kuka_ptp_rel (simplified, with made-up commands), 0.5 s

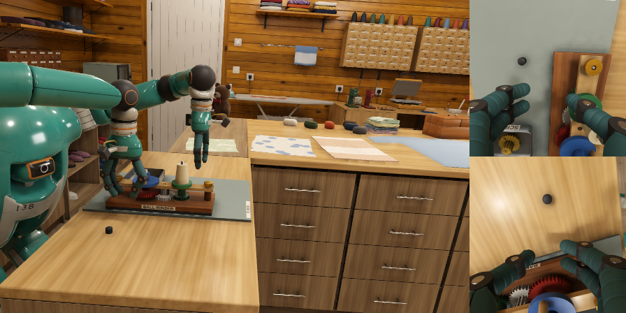R joints 144 49 -95 96 -62 82 67, 481 -29 963, -1 0 -100, -100 -9 1, 29, tips 0 -24 146, 12 22 147, -12 23 147. L joints 132 61 -82 78 -72 99 -23, 579 180 1004, 0 0 -100, 33 -94 0, 43, tips 0 31 145, 12 -29 146, -12 -29 147. Torso joints 363. Base. Camera 998 -664 1298, -33 90 -28, 93 36 6

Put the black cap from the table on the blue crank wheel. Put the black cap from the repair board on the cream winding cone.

R: PTP_REL {A1 -2.61, A2 8.85, A3 -3.94, A4 7.29, A5 -3.63, A6 -3.81, A7 -3.30}
R: GRIP(29.5)
L: PTP_REL {A1 -6.14, A2 6.08, A3 -3.57, A4 3.49, A5 -2.58, A6 -7.37, A7 -5.34}
L: GRIP(43.0)
